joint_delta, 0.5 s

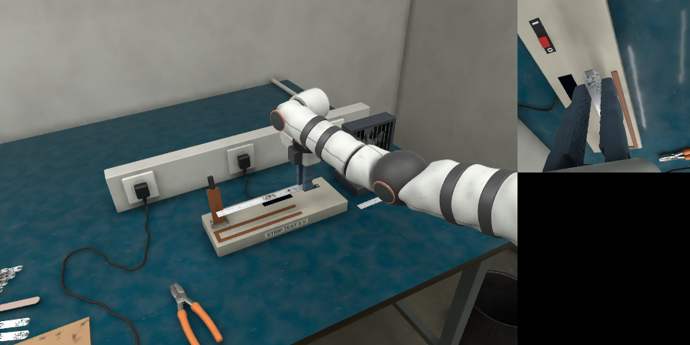R joints 63 28 35 11 -97 -75, 519 -459 114, 5 -4 -100, -79 61 -7, 17. Torso joints 714. Camera 232 224 637, 44 -71 -55, -87 -48 -7

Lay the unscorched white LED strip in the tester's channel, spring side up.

R500500501500498500493 T451
